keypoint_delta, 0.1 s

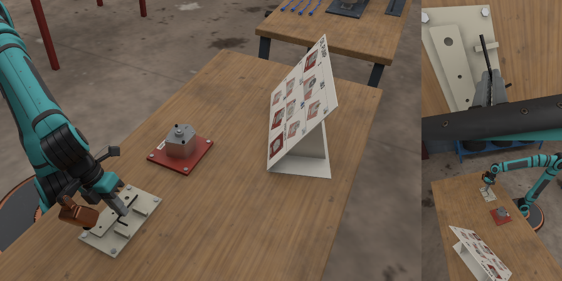R -221 758 590, 45 89 -9, 81 -45 -38, 4. Camera 815, 1 66 75, 100 -1 0

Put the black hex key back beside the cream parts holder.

R495526499509495488501498490
